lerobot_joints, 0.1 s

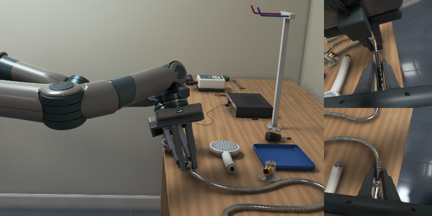R joints 91 35 -85 71 -118 103 124, 773 -404 33, 14 -43 -89, -99 1 -16, 21. L joints 72 -18 -40 34 -104 58 -70, 774 -332 25, 14 -85 -50, -96 0 -28, 25. Torso joints 556. Camera 495 -1458 529, 17 94 -29, 98 -17 4
{"right_j1.pos": 91.4, "right_j2.pos": 35.2, "right_j3.pos": -84.9, "right_j4.pos": 70.8, "right_j5.pos": -117.6, "right_j6.pos": 102.9, "right_j7.pos": 123.9, "right_grip.pos": 16, "left_j1.pos": 71.6, "left_j2.pos": -18.5, "left_j3.pos": -40.1, "left_j4.pos": 34.2, "left_j5.pos": -103.6, "left_j6.pos": 57.9, "left_j7.pos": -70.0, "left_grip.pos": 19, "t1.pos": 556.3}

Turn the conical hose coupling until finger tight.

{"right_j1.pos": 92.9, "right_j2.pos": 25.5, "right_j3.pos": -86.7, "right_j4.pos": 48.5, "right_j5.pos": -113.0, "right_j6.pos": 109.3, "right_j7.pos": 110.5, "right_grip.pos": 0, "left_j1.pos": 72.0, "left_j2.pos": -18.6, "left_j3.pos": -39.8, "left_j4.pos": 33.5, "left_j5.pos": -102.8, "left_j6.pos": 59.0, "left_j7.pos": -71.2, "left_grip.pos": 0, "t1.pos": 556.1}
